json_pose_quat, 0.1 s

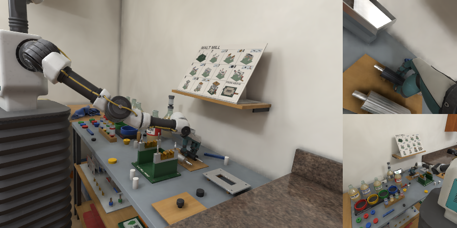R 603 -489 23, 0 0 -100, 97 -26 0, 25, tips 15 26 124, 24 66 125, 7 66 125, -10 41 57, -22 40 52. Base. Camera -306 -1077 471, 76 61 -22, 64 -76 8
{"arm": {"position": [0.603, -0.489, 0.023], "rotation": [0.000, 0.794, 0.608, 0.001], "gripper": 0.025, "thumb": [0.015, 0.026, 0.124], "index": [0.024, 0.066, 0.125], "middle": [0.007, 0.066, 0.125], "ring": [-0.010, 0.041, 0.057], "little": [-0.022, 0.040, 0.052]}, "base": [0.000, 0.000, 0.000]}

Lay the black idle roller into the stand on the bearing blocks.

{"arm": {"position": [0.601, -0.491, 0.047], "rotation": [0.007, 0.785, 0.620, -0.009], "gripper": 0.010, "thumb": [0.018, 0.058, 0.112], "index": [0.022, 0.048, 0.119], "middle": [0.006, 0.051, 0.119], "little": [-0.021, 0.040, 0.052]}}
